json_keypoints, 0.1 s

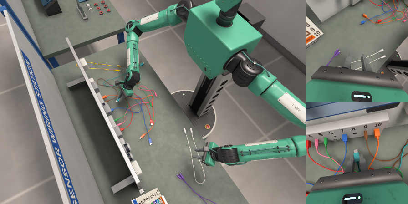R 603 -157 73, 58 3 -82, 5 -100 -1, 16. L 397 417 184, 36 -45 -81, -78 -63 0, 28. Base. Camera 753 498 1216, -26 -40 -88, -87 49 3
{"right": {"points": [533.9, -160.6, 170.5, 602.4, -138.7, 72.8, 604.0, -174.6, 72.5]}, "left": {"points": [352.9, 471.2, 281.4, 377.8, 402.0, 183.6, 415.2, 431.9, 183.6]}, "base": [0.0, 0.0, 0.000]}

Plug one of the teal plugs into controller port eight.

{"right": {"points": [562.4, -154.7, 159.6, 631.7, -143.4, 61.8, 632.0, -163.4, 61.7]}, "left": {"points": [352.8, 471.0, 281.5, 377.7, 401.8, 183.8, 415.1, 431.7, 183.8]}, "base": [0.1, 0.1, 0.001]}
